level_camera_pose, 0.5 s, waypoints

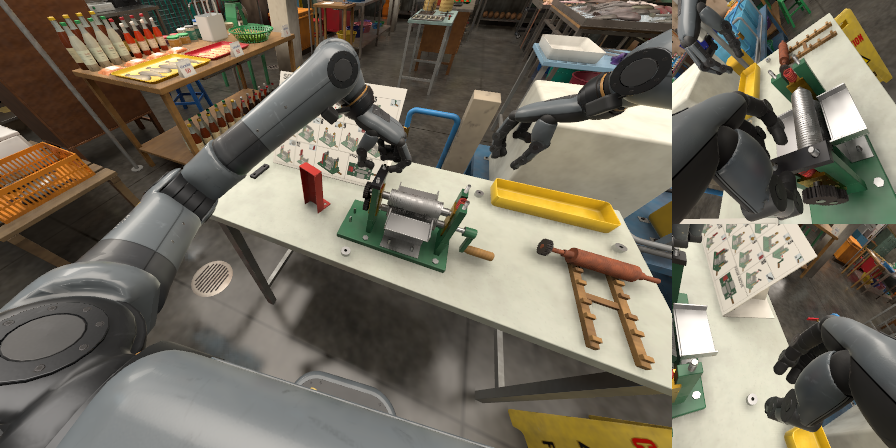R 363 271 410, 0 100 0, -36 0 93, 26, tips 17 26 124, 25 68 125, 6 68 124, -13 40 66. L 103 311 422, 3 100 0, -99 3 13, 17, tips 17 -23 108, 26 -69 108, 6 -44 74, -13 -40 66. Base. Head 14 50. Camera 1311, 0 77 64, 100 0 0
R591568353500600500464500593026t500500500i500500500m500500500r500500500 L526578356503600500401503513017t500500500i500500500m500500500r500500500 B500500500 E500500

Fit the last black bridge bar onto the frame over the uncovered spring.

Ri499499500m500499500 L516573362502600501401502483020t500502500i500498501m500500501
